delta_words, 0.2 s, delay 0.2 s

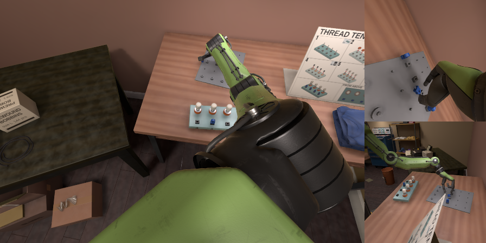R 210 632 690, 44 90 0, 1 0 100, 16, tips 15 25 124, 15 69 126, 7 43 74, -10 40 66. Base. Head -40 62. Camera 680, 0 88 47, 100 0 0

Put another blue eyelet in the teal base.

R left 2 down 2 away 2 ccw 5 tipright 2 close 1t500500500i500500500m500500500r500500500 B500500500 E500500
